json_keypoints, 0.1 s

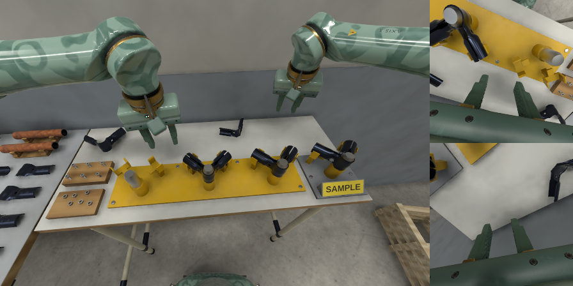R 593 -227 126, 19 -10 -98, 25 97 -5, 34. L 440 130 140, 4 0 -100, -23 97 -1, 46. Base. Head 0 50. Camera 171 0 452, 64 0 -77, 0 -100 0
{"right": {"points": [570.1, -214.8, 242.8, 586.4, -253.0, 127.0, 599.8, -200.5, 124.3]}, "left": {"points": [434.5, 129.8, 260.1, 432.1, 162.3, 140.0, 447.0, 98.1, 140.4]}, "base": [0.0, 0.0, 0.000], "head": [0.001, 0.872]}

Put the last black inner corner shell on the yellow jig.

{"right": {"points": [570.1, -214.8, 242.6, 586.4, -253.0, 126.8, 599.8, -200.5, 124.0]}, "left": {"points": [464.8, 180.0, 263.9, 458.4, 212.3, 143.9, 476.9, 149.0, 144.0]}, "base": [0.0, 0.1, 0.000]}
